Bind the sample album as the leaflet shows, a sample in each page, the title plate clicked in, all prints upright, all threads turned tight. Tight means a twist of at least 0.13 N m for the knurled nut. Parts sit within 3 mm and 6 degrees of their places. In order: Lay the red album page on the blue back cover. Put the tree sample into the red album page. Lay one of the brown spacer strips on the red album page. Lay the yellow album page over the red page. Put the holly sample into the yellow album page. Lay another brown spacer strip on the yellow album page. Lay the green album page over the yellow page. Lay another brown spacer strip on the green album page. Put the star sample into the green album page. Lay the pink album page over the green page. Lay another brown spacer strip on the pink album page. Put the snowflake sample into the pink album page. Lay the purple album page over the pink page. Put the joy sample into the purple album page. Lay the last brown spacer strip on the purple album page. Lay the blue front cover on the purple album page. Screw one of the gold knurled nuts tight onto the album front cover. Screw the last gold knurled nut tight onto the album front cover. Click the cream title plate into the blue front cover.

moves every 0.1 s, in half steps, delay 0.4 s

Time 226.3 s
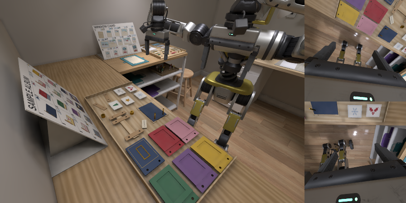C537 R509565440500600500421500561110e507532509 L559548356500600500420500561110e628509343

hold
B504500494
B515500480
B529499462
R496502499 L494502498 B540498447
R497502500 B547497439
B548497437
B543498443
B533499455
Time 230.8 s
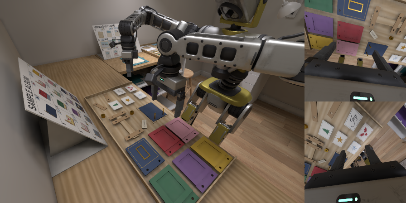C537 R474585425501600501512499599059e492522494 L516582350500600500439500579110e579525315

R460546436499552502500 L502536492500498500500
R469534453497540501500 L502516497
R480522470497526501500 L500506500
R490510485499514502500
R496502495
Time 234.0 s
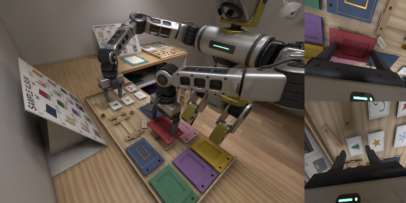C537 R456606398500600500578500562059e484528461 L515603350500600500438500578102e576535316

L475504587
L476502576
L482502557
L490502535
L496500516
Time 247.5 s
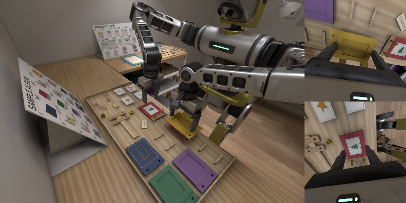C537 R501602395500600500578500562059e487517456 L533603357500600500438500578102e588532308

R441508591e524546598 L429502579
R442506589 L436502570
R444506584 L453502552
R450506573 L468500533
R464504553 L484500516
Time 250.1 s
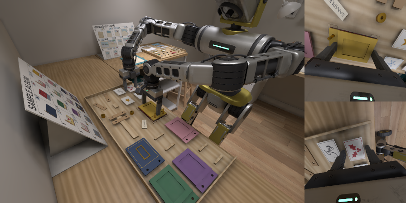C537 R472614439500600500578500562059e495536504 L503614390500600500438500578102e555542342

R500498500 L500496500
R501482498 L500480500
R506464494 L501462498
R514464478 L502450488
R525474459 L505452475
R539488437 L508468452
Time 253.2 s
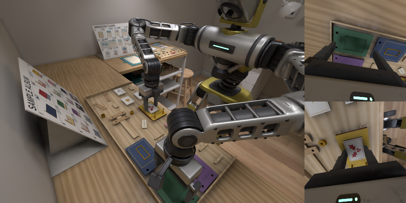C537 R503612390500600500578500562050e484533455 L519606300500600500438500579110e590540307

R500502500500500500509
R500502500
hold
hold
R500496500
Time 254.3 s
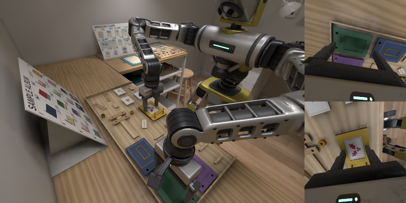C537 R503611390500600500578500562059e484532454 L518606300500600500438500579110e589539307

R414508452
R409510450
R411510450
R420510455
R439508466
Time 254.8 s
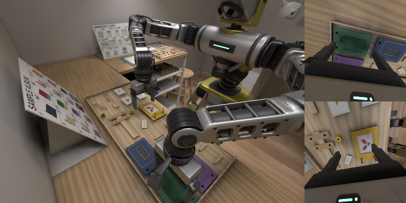C537 R493603384500600500578500562093e484530453 L518606300500600500438500579110e589539307

R460504478
R482502488
hold
hold
hold
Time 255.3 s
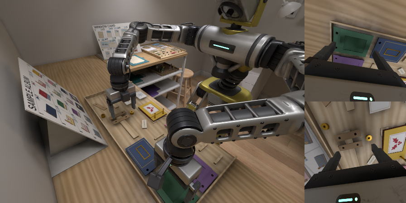C537 R471606372501600500578499562093e486536441 L518606300500600500438500579110e590539307

R498518499
R498536499
R500542500e503512495
R499532502
R500518500
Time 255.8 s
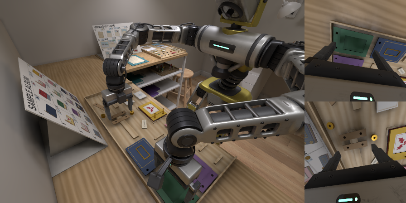C537 R469606371500600500578500562093e487536439 L518606300500600500438500579110e589539307

R500508500
hold
hold
R500500500500500500489
hold
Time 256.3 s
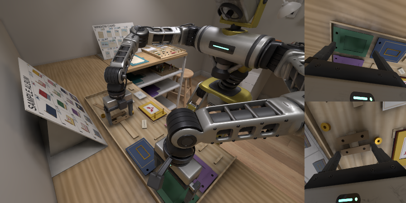C537 R469614371500600500578500562093e487540437 L518606300500600500438500579110e590540307

hold
hold
R502488501
R502468501
R514450503
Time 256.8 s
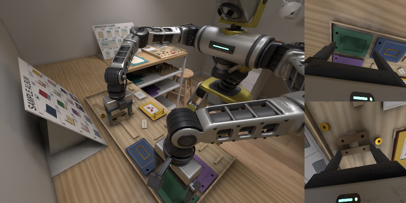C537 R469614371500600500578500562085e487540437 L518606300500600500438500579110e590540307

R535446508
R561458513
R583480519
R598498520
R606504523
R606504523
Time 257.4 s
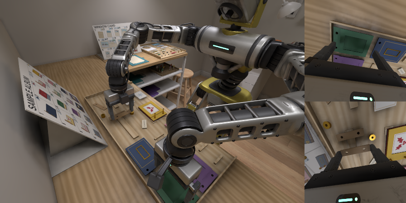C537 R472606371500600500578500562085e486534440 L518606300500600500438500579110e590540307

R599504523
R580504517
R558502511
R533502507e503490495
R514500503
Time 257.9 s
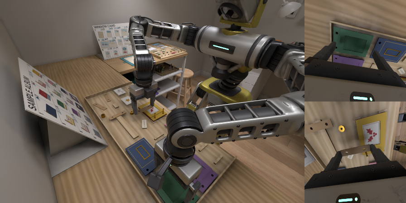C537 R498603377499600500578501562085e486530445 L518606300500600500438500579110e590540307

hold
hold
hold
R505506491 L502510501
R510510487 L502520501500498500500
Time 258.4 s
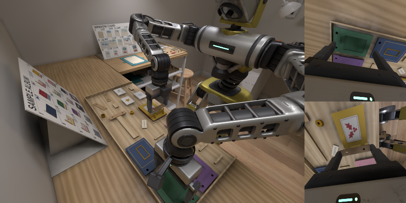C537 R511604380500600500578500562085e486528444 L518606300500600500438500579110e590540307

R509514489500498500500 L501526498
R503518495 L501524498
R501528498 L500520500
R500534500 L500518500
R500530500 L500514500
R500520500 L500508500
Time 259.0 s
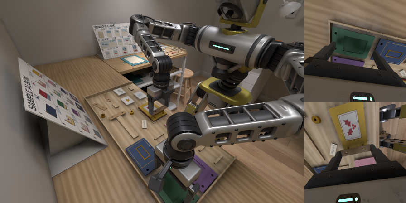C537 R513606378500600500578500562085e487529441 L519609300500600500438500578110e589541307

R500512500 L500504500
hold
hold
R500500500500500500510 L500500500500500500487
R500500500500500500509
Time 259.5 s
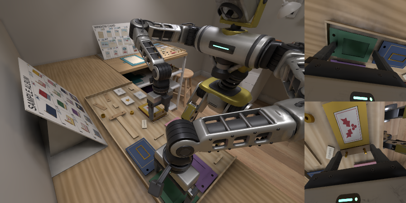C537 R513613377500600500578500563085e487533440 L519614300500600500438500578110e589543307

hold
hold
R500496500 L500496500
R500476500 L499478502e498484499
R500456500e500488504 L499456506e500472500
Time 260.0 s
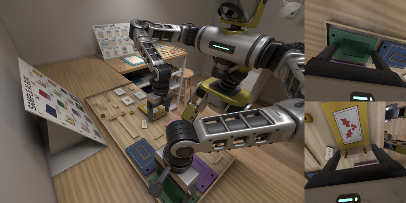C537 R513614378500600500578500563094e487533440 L519614300500600500438500578101e589544307

R499446502e500472512 L497446526
R493450505500500500460e502470513 L492450548
R474468513500502500460e497480526 L486468575
R454488525500504500460 L483488593501500498500
R428502540500504500476 L483500605
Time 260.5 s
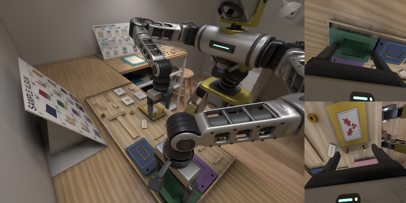C537 R513607377500600500578500563094e487531440 L519608301500600500438500578102e589541307

R409506548500504500500 L482502611
R401508555500506500500 L481502613
R399506554500506500500 L480502610e455492532
R399506554500506500500 L480502610
R399508554500506500500 L482502611
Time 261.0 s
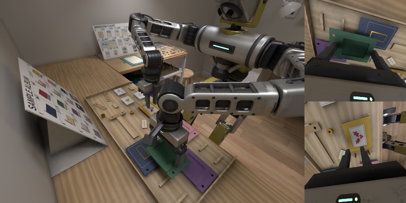C537 R501602384500600500579500561030e485527450 L515602323500600500438500578102e585536309

R401508555500506500500e501508544 L481502613
R401506555502506501500e502504533 L482502611
R399504554e502508526 L480502610
R399506554499504502500e499514518 L481504608
R406506551499506502500e500510512 L482502602
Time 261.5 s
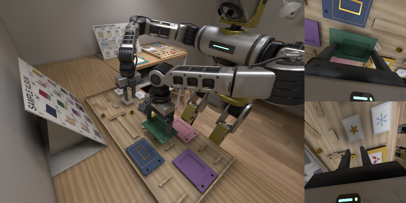C537 R474604399501600500583500556030e483531467 L510603353500600500438500578102e573535318

R416506545500506500500 L485502592
R436504533 L489500569
R458502522 L493500546
R480500512501502503500 L496500523
R494500503
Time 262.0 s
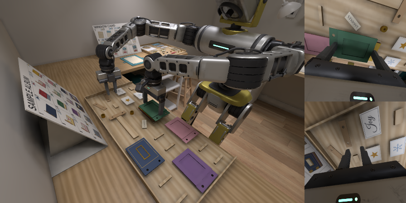C537 R448606413500600500585500552030e484534473 L505604381501600500438501578102e560536334

hold
hold
R501512498 L499508497
R501526498 L499516497
R500538500 L500528500
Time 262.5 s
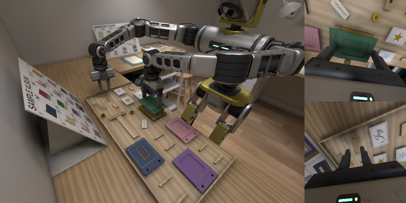C537 R441606417500600500586500551030e484535473 L504604390500600500438500578102e556537342

R500540500 L500534500
R500534500 L500530500
R500524500 L498526499
R498514499 L498526499503502504500
R499508497 L498526499
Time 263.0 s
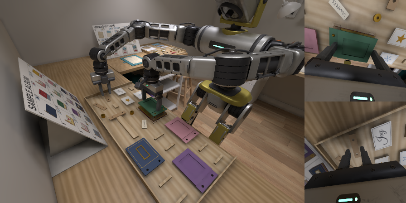C537 R441612417500600500586500551030e483537472 L504608390500600500438500578102e556538342

hold
R498502499
R498500499500502500488 L498524499509500505510
R498500499
hold
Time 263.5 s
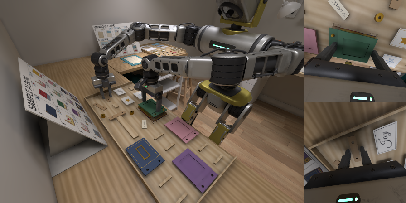C537 R441616417500600500586500551030e483540471 L504609390502600496438504578102e554539344

hold
R500498500 L499494502
R500480500 L499478502
R503456499500498500500 L501460498501498503480
R513440493500490500500 L511452488499490502500
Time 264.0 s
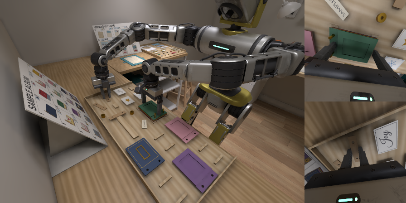C537 R441616417500600500587500550021e483540471 L504613389502600499438502578110e555541343

R527438488500480500500 L525458475500480500500
R541456479500472500500 L534476464501470498500
R549480474501466498500 L537494459500464500500
R552496472501462498500e500490496 L539502458500462500500
R555500471500462500500e500490496 L540502456500462500500
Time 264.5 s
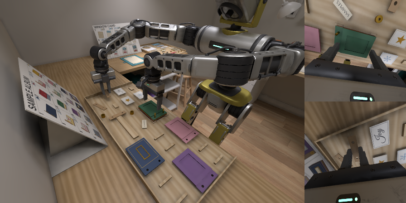C537 R442607416500600500584500554021e483537473 L505604388500600499434500575090e556537340

R555502471500462500500e500494496 L540502456500464500500
R555502471500462500500e499498490 L539502458500464500500
R554502473500462500500e499498490 L540502456501462498500
R554502473500462500500e500494488 L540502456501462498500
R552502472501462498500 L540502456500462500500
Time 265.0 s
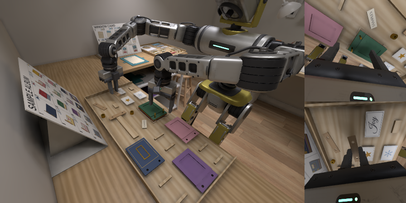C537 R454603410500600500565500576021e484533474 L514603378500600500415500552090e564534328

R553502470501464498500 L539504458500464500500e541488468
R554502473498464499500 L539504458500464500500
R554502473498462499500 L542504457499462497500
R554502473500462500500 L542504457499462497500
R555500471500462500500 L540504456500464500500
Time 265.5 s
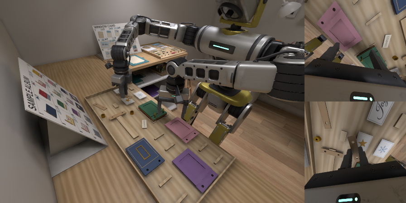C537 R470603401500600501531500595021e484531470 L526603365499600500401499517090e575532317

R554500473500462500500 L539504458500464500500
R554502473500462500500 L539504458500462500500
R554502473500464500500 L540504456500462500500
R554502473501464498500 L540504456500464500500
R554502473501462498500 L540504456500464500500
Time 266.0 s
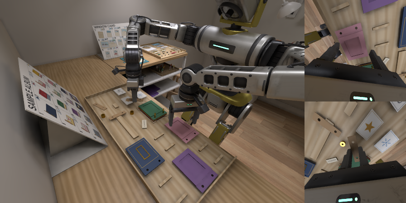C537 R485603394500600500497500600021e483531465 L537604354500600500402500483090e588530309

R554502473500462500500 L539506458499464497500
R553500470498462499500 L534504464499468497500
R552500472498464499500e508496456 L524502472500476500500
R545502477500468500500e508492465 L513502484500488500500
R535500483500476500500 L505502496500496500500e504494500
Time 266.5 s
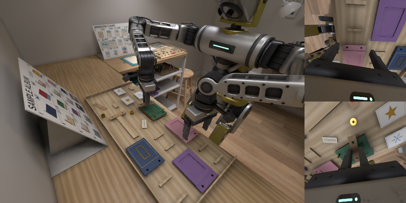C537 R499604387500600500463500593021e484531455 L548605342500600500413500450090e603531302

R518500492500488500500
R506500497 L499498502
hold
hold
hold
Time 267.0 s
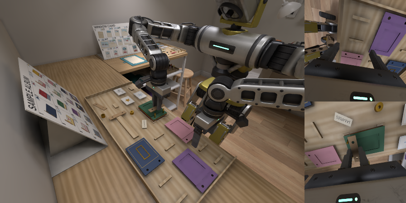C537 R510604380500600500438500579021e485530446 L552606337500600500422500438090e611532300

R507500492498498499500
R513502484497498498500
R512508486
R507512492497500501500
R502522497
R501530498498500499500
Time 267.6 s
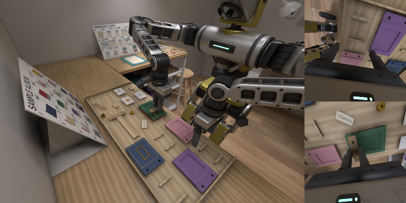C537 R511604380500600499438501578021e486530445 L552606338500600500422500438090e611531300

R500528500
R499520502
R500512500
hold
hold
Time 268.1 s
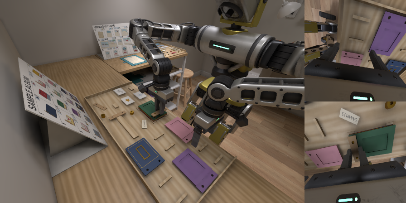C537 R513609377501600497437503578021e486533442 L552606338500600500422500438090e611531300

R500500500500500500509
hold
hold
hold
hold
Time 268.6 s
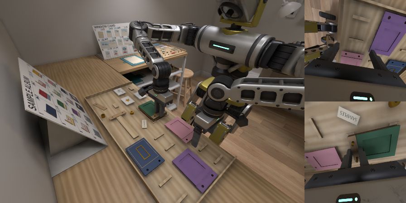C537 R513612377501600497437503578021e486535442 L552606338500600500422500438090e611531300

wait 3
R500496500
R499478502502500501500
R495460504503504502500
R482458513503520502500
R465468526504538500529
R444484542503560499500 L500500500
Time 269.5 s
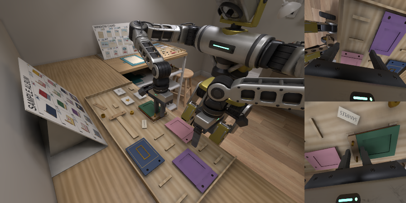C537 R513611378501600497437503578030e486535442 L552606338500600500422500438090e611531300

R427498553500578500500
R420508558500586500500
R417508559500588500500e496498569
R417508559500590500500
R419506560500590500500
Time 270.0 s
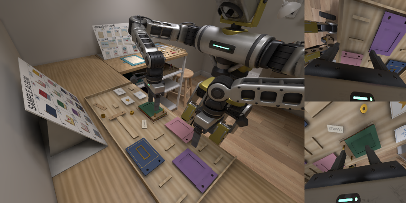C537 R504603384500600500467500594059e485530449 L552606338500600500422500438090e611531300

R421508559500586500500
R427508553500578500500
R444506540500560500500
R463502525502542501500
R482500513502520501500
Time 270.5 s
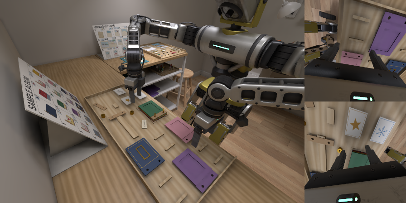C537 R482605400500600500547500588059e484531468 L552606338500600500422500438090e611531300

R494500503500506500500
hold
hold
hold
hold
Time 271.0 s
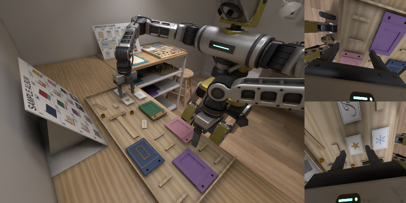C537 R471606408500600500578500562059e484533477 L552606338500600500422500438090e611531300

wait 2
R501518498
R500536500
R500542500e498508492
R499534502
R500518500500502500500
R500510500
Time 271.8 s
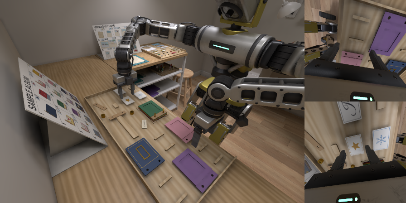C537 R471608408500600500578500562059e484533476 L552606338500600500422500438090e611531300

hold
hold
R500498500500500500488
hold
R500500500
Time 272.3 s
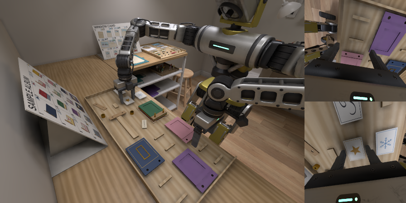C537 R471615408500600500579500562059e484535475 L552606338500600500422500438090e611531300

hold
R500498500
R503480499
R506464497
R523464488
R543474476
R565488461
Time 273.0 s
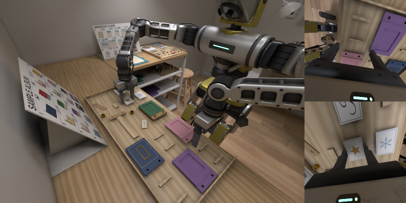C537 R471615408500600500579500562050e484535475 L552606338500600500422500438090e611531300

R583498450500498500500
R591502448
R590502449e500488434
R579502457e502490444
R560504467
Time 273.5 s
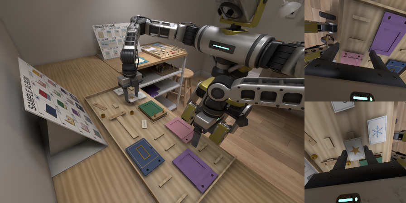C537 R480607403500600500579500562050e484532472 L552606338500600500422500438090e611531300

R537514479
R520520488
R507516495
hold
hold
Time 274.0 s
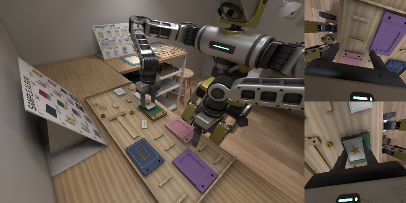C537 R501608391500600500578500562050e484531457 L552606338500600500422500438090e611531300

hold
hold
R499500502
hold
R499500502
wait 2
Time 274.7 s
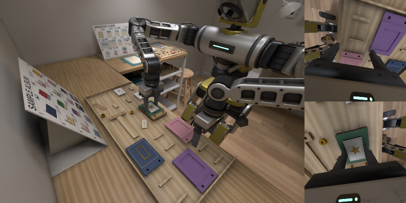C537 R504611389500600500578500562050e484532454 L552606338500600500422500438090e611531300

hold
R501502498
R501504498
R501504498
R500502500500500500510
R500502500500500500509
R500498500 L499500502
